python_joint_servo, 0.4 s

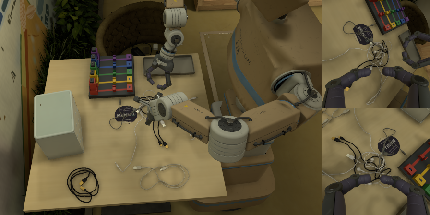R joints 104 19 -110 113 -54 -18 -135, 422 -69 118, 36 30 -88, 70 -71 4, 16, tips 0 -18 130, 0 15 131. L joints 108 29 -116 97 -35 18 -130, 448 74 160, 8 -57 -82, -47 -74 47, 20, tips 0 19 130, 0 -18 130. Torso joints 446. Base. Camera 510 737 1124, -8 -57 -82, -99 13 1
right.servo_j([1.809, 0.336, -1.914, 1.979, -0.937, -0.320, -2.348])
right.gripper.move(0.016)
right.move_thumb(0.000, -0.018, 0.130)
right.move_index(0.000, 0.015, 0.131)
left.servo_j([1.884, 0.500, -2.024, 1.693, -0.603, 0.313, -2.273])
left.gripper.move(0.020)
left.move_thumb(0.000, 0.019, 0.130)
left.move_index(0.000, -0.018, 0.130)
torso.move(0.446)
base.move(0.000, 0.000, 0.000)

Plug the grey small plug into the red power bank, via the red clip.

right.servo_j([1.936, 0.244, -2.012, 1.445, -0.798, 0.290, -2.976])
right.gripper.move(0.009)
right.move_thumb(0.000, -0.014, 0.129)
right.move_index(0.000, 0.010, 0.129)
left.servo_j([1.905, 0.617, -2.014, 1.744, -0.573, 0.435, -2.369])
left.gripper.move(0.008)
left.move_thumb(0.000, 0.013, 0.127)
left.move_index(0.000, -0.009, 0.127)
torso.move(0.445)
